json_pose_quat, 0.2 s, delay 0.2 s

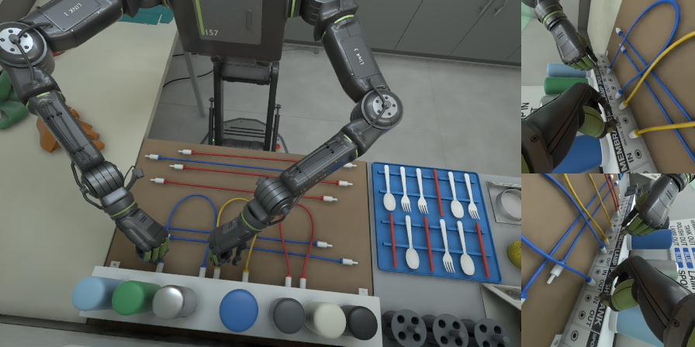R 656 -130 86, 63 -13 -77, 18 98 -1, 9, tips 16 30 125, 15 65 125, 6 43 73, -10 41 64, -21 38 59. L 645 60 93, 60 8 -79, -12 99 0, 10, tips 15 -30 124, 15 -65 126, 6 -44 73, -9 -40 65, -22 -39 59. Base. Camera 720 124 810, -40 -1 -92, -10 99 3
{"right": {"position": [0.656, -0.130, 0.086], "rotation": [0.338, 0.085, 0.937, -0.038], "gripper": 0.009, "thumb": [0.016, 0.030, 0.125], "index": [0.015, 0.065, 0.125], "middle": [0.006, 0.043, 0.073], "ring": [-0.010, 0.041, 0.064], "little": [-0.021, 0.038, 0.059]}, "left": {"position": [0.645, 0.060, 0.093], "rotation": [0.320, -0.057, 0.945, 0.021], "gripper": 0.010, "thumb": [0.015, -0.030, 0.124], "index": [0.015, -0.065, 0.126], "middle": [0.006, -0.044, 0.073], "ring": [-0.009, -0.040, 0.065], "little": [-0.022, -0.039, 0.059]}, "base": [0.000, 0.000, 0.000]}

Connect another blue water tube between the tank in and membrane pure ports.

{"right": {"position": [0.644, -0.132, 0.088], "rotation": [0.330, 0.210, 0.917, -0.082], "thumb": [0.015, 0.030, 0.125], "index": [0.015, 0.064, 0.125], "middle": [0.006, 0.043, 0.074], "ring": [-0.010, 0.041, 0.066], "little": [-0.021, 0.039, 0.059]}, "left": {"position": [0.634, 0.098, 0.093], "rotation": [0.315, -0.186, 0.928, 0.065], "thumb": [0.015, -0.030, 0.125], "index": [0.015, -0.064, 0.126], "ring": [-0.010, -0.040, 0.066], "little": [-0.021, -0.039, 0.059]}}
